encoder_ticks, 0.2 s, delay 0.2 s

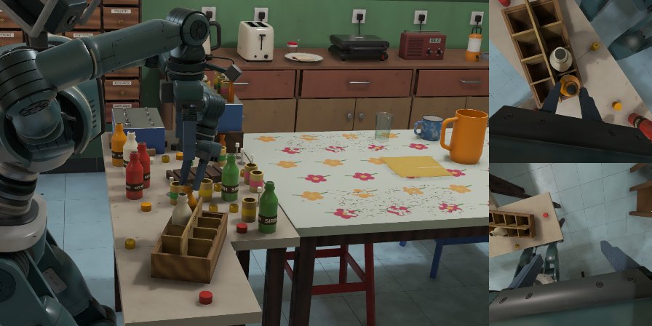R joints 10 118 16 114 -53 100 -151, 306 -371 428, 0 0 -100, 0 -100 0, 110. L joints 95 36 -109 106 -70 68 -77, 379 94 154, -26 -21 -94, -66 75 1, 35. Torso joints 404. Base. Camera 157 -1558 838, 20 91 -35, 98 -20 5
2164,3391,2227,3350,1443,3189,333,110,3133,2462,803,3252,1249,2825,1175,35,404,0,0,2048

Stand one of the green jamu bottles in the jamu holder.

2163,3392,2228,3349,1443,3189,332,110,3174,2444,829,3197,1273,2879,1185,35,404,0,0,2048
